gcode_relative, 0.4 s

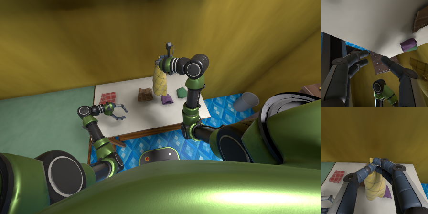R 567 -109 460, 88 12 -47, 13 -99 0, 0, tips 0 -4 146, 12 5 147, -12 7 148. L 451 189 127, -18 -69 -70, 77 -54 34, 29, tips 0 24 145, 12 -22 147, -12 -22 147. Base. Head -11 63. Camera 95 -12 853, 45 -9 -89, -19 -98 0

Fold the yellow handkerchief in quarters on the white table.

T1 G91 G1 X0.0 Y1.9 Z0.2
T2 G91 G1 X0.0 Y1.4 Z-0.3 A0.0 B0.0 C0.0 S29.0
M100 (base) -68.0 82.1 0.0
